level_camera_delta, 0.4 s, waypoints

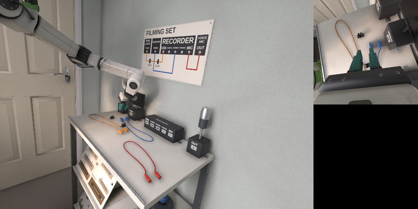R -183 273 889, -36 81 47, 80 1 60, 23. Base. Camera 383, 3 25 97, 99 -12 0

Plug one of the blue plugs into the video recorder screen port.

R527523499514493510500 B500500500
